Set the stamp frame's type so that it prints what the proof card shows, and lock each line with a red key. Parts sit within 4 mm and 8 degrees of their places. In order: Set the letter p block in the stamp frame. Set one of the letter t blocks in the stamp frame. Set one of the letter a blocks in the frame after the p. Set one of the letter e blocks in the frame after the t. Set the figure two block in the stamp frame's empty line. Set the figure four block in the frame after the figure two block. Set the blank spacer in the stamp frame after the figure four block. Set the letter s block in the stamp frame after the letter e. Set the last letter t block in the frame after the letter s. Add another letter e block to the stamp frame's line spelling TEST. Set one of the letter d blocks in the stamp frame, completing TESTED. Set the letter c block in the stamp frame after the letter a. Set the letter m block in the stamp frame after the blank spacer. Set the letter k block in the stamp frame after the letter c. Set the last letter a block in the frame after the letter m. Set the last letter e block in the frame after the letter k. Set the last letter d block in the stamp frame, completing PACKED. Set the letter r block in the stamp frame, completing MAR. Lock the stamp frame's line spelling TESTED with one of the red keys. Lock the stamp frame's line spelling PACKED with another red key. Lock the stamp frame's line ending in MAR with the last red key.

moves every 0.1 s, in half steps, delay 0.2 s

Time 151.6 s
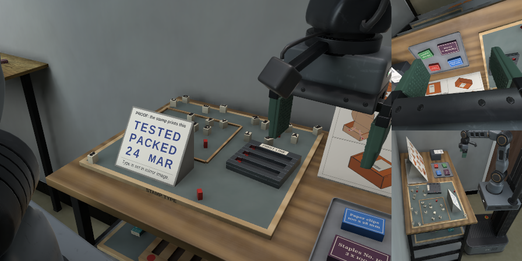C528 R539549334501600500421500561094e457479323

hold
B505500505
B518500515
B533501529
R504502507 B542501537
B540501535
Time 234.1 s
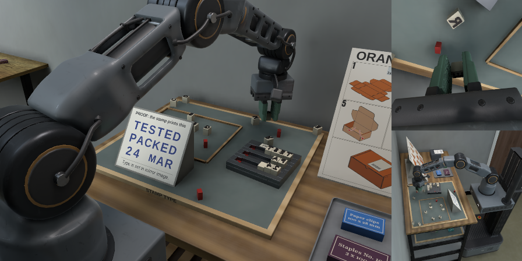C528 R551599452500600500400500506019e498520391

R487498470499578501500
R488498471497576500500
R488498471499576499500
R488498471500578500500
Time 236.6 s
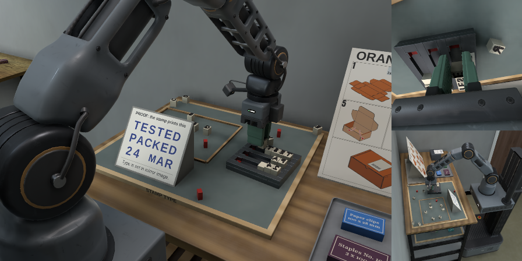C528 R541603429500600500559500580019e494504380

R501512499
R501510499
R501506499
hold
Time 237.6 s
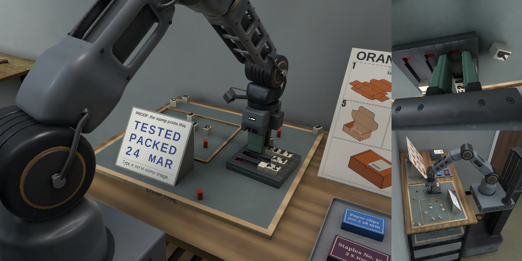C528 R542607428500600500559500580021e495505381

R500484500
R496470502500496500500
R485464511500484500500
R470466522500468500505
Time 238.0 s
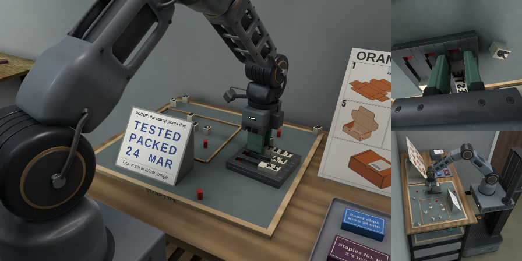C528 R542604428500600500559500581024e494504380

R451480534500448500500
R437492543500432500500
R431498551499422501500
R428498554499420501500
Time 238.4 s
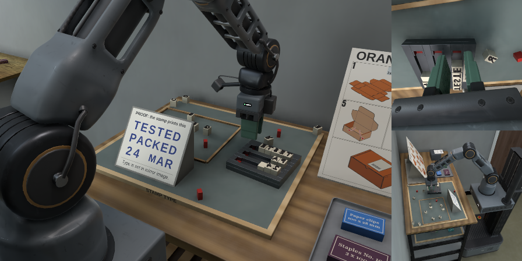C528 R534599434500600500533500594024e488501381

R427500552500420500500
R428500551501420501500
R428498551501420501500
R428498551500420500500
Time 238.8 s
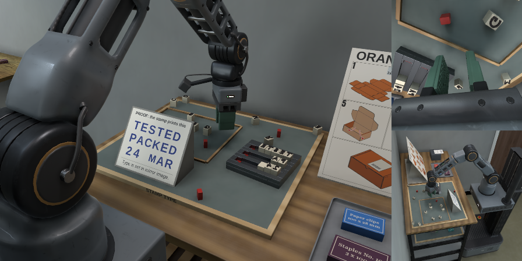C528 R518598445501600500474501597029e481501386

R428500551499420501500
R428500551499420501500
R428498551501422501500
R428498551501420501500
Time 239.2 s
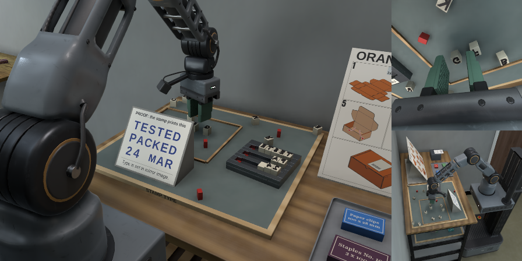C528 R502598456500600499424501565029e474503392

R429498552501420501500
R431500551500424500500
R441502542499436501500
R456504531499452501500
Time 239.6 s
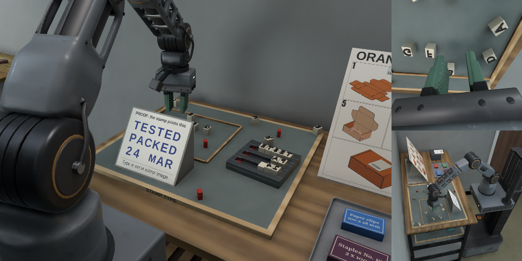C528 R487598468500600500401500511029e467507397

R477508517501472501500
R492510506
R499506501500498500500
hold
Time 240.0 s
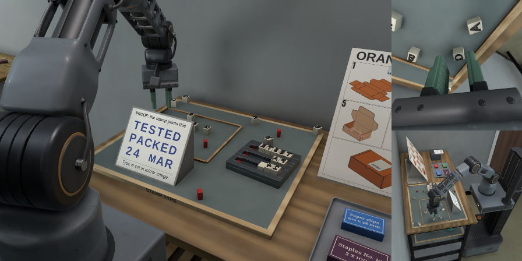C528 R479599473500600500402500481029e465510400

hold
hold
R501516499501500501500
R503532497
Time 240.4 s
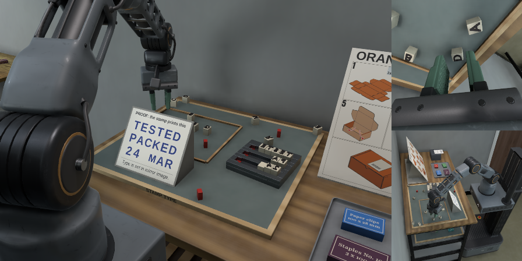C528 R479600473500600499402500481029e465510400

R503538497501502501500
R501534499
R500526500
R500518500500500500484
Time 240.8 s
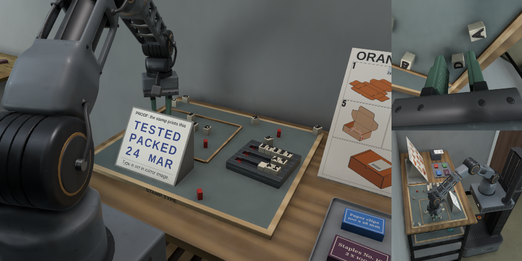C528 R479606473499600500402499481029e465513402

R500508500
R500502500
hold
hold
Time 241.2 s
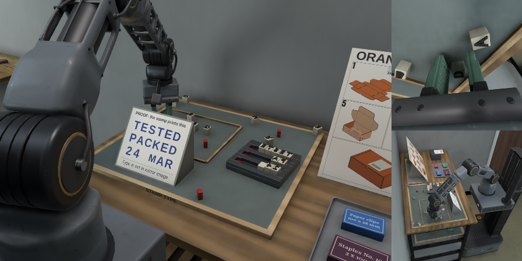C528 R479609473499600500402499481029e465514403

hold
hold
hold
R500484500500500500493
R503466500500502500504
